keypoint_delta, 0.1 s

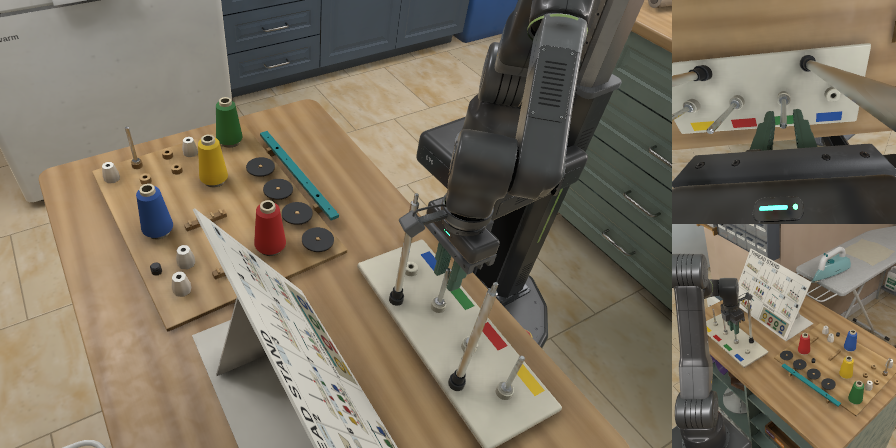R 201 666 546, 0 100 0, -46 1 89, 24. Base. Camera 764, 3 72 70, 100 -4 0

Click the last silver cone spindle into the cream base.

R520484523 B500500500
